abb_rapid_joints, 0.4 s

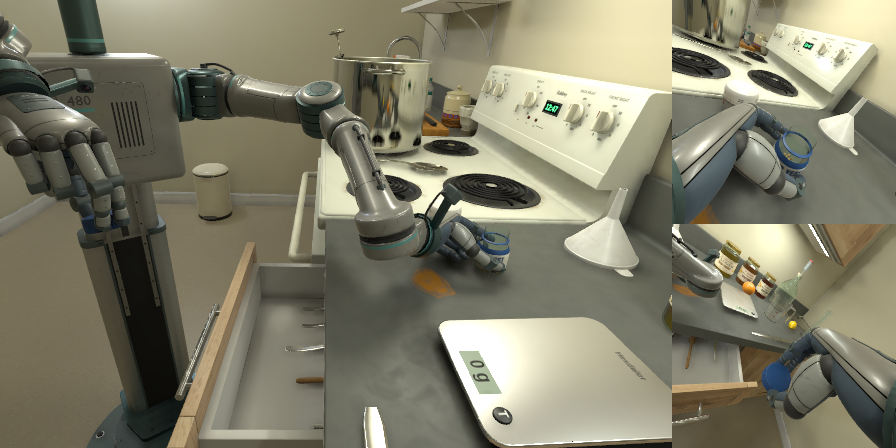R joints 126 54 71 123 51 64 -135, 536 -63 316, 26 9 -96, 91 32 28, 33, tips 15 20 122, 24 69 123, 6 67 122, -8 28 64, -17 31 56. L joints 91 35 66 60 -3 126 -36, 670 457 179, 59 66 -47, 74 -67 0, 65, tips 15 -7 122, 23 -87 123, 6 -88 123, -8 -31 78, -18 -32 71. Torso joints 775. Camera 967 -77 489, -73 53 -44, 58 82 3
T_ROB_R: MoveAbsJ [126.5,53.6,70.7,123.3,51.1,64.2,-135.5], vmax, fine, tool0;
T_ROB_R: g_MoveTo 33.1;
T_ROB_R: Set_thumb [15.1,19.9,121.9];
T_ROB_R: Set_index [23.7,69.2,123.3];
T_ROB_R: Set_middle [6.1,66.9,122.3];
T_ROB_R: Set_ring [-7.7,28.3,64.2];
T_ROB_R: Set_little [-16.8,31.3,56.4];
T_ROB_L: MoveAbsJ [91.5,34.7,65.9,59.7,-3.0,125.7,-36.0], vmax, fine, tool0;
T_ROB_L: g_MoveTo 65.1;
T_ROB_L: Set_thumb [15.2,-7.1,122.3];
T_ROB_L: Set_index [23.3,-86.6,122.8];
T_ROB_L: Set_middle [6.0,-87.7,122.9];
T_ROB_L: Set_ring [-8.4,-31.2,78.4];
T_ROB_L: Set_little [-18.5,-32.2,70.6];
Set_torso [775.5];

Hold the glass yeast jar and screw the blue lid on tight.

T_ROB_R: MoveAbsJ [126.4,53.5,70.7,123.2,51.1,64.2,-135.5], vmax, fine, tool0;
T_ROB_R: g_MoveTo 18.5;
T_ROB_R: Set_thumb [17.8,50.7,111.0];
T_ROB_R: Set_index [21.9,51.8,119.1];
T_ROB_R: Set_middle [5.4,52.8,117.5];
T_ROB_R: Set_ring [-7.9,28.3,63.1];
T_ROB_R: Set_little [-16.8,31.4,56.6];
T_ROB_L: MoveAbsJ [90.8,34.3,66.5,58.0,-2.6,124.2,-35.8], vmax, fine, tool0;
T_ROB_L: g_MoveTo 43.2;
T_ROB_L: Set_thumb [15.8,-23.5,120.4];
T_ROB_L: Set_index [23.3,-76.7,122.8];
T_ROB_L: Set_middle [6.0,-77.0,121.4];
T_ROB_L: Set_ring [-8.4,-30.2,74.8];
T_ROB_L: Set_little [-17.3,-31.7,67.6];
